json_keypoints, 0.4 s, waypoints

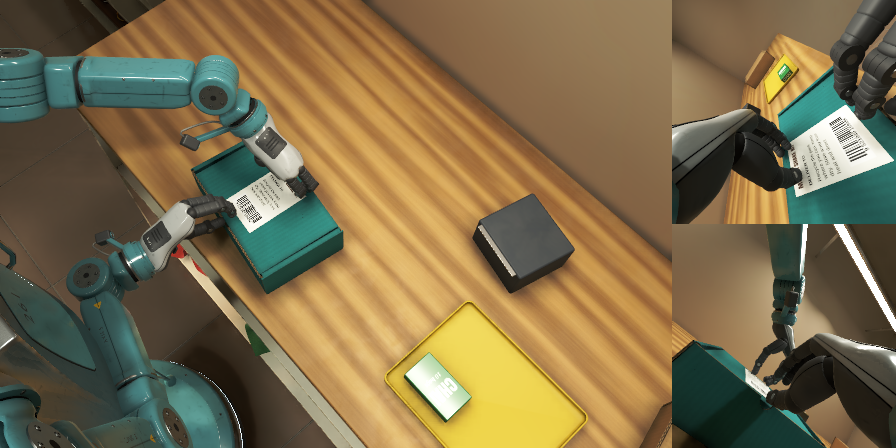R 414 19 883, 80 -17 -58, 56 -13 82, 20, tips 16 27 125, 21 62 126, 4 62 125. L 538 -9 871, 17 0 -99, -10 99 -2, 30, tips 15 -25 125, 21 -71 125, 5 -69 126. Base. Camera 217 -461 1858, 29 31 -90, 71 -71 -2
{"right": {"points": [318.3, 39.5, 952.3, 402.7, 21.4, 866.6, 425.2, 16.3, 899.2], "thumb": [15.6, 27.3, 124.8], "index": [21.2, 62.4, 125.6], "middle": [3.8, 62.1, 124.8]}, "left": {"points": [517.9, -9.4, 989.4, 535.9, 15.7, 870.8, 540.9, -33.9, 871.6], "thumb": [15.1, -25.2, 124.7], "index": [21.3, -70.8, 125.1], "middle": [4.5, -69.4, 125.6]}, "base": [0.0, 0.0, 0.000]}

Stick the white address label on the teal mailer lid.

{"right": {"points": [297.4, 43.2, 937.0, 364.3, 28.6, 836.8, 390.3, 22.9, 861.6], "thumb": [15.6, 31.3, 124.8], "index": [21.2, 62.2, 125.0], "middle": [3.8, 62.2, 124.8]}, "left": {"points": [518.0, -10.0, 986.4, 535.8, 16.8, 867.9, 541.0, -34.9, 868.4], "thumb": [15.2, -24.6, 124.8], "index": [21.3, -72.8, 126.1], "middle": [4.5, -69.5, 125.7]}, "base": [0.0, -0.1, 0.000]}
